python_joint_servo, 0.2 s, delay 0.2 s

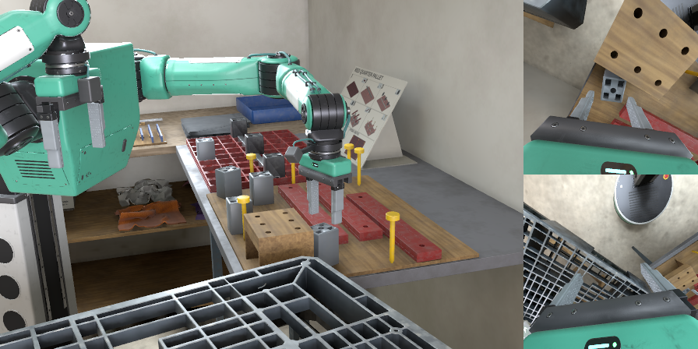R joints 124 85 -86 133 -60 115 -125, 327 -387 337, 0 0 -100, 0 100 0, 110. L joints 90 9 -93 73 91 -87 116, 648 -36 121, -1 0 -100, -78 63 1, 62. Torso joints 641. Base. Camera 888 -1210 576, -29 91 -29, 96 29 -4
right.servo_j([2.159, 1.475, -1.496, 2.316, -1.050, 1.999, -2.183])
right.gripper.move(0.110)
left.servo_j([1.576, 0.152, -1.631, 1.279, 1.596, -1.518, 2.018])
left.gripper.move(0.062)
torso.move(0.641)
base.move(0.000, 0.000, 0.000)

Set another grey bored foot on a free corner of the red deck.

left.servo_j([1.568, 0.149, -1.634, 1.284, 1.590, -1.512, 2.043])
left.gripper.move(0.059)
